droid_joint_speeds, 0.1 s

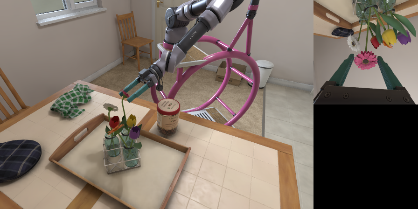R joints -102 65 -54 108 -148 25 -147, 681 471 1031, 88 34 -35, -28 94 20, 67. Camera 747 1063 1435, -25 -75 -61, -95 31 1

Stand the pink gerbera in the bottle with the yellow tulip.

[0.01, 0.25, 0.06, -0.14, 0.17, 0.01, 0.03, 0.19]
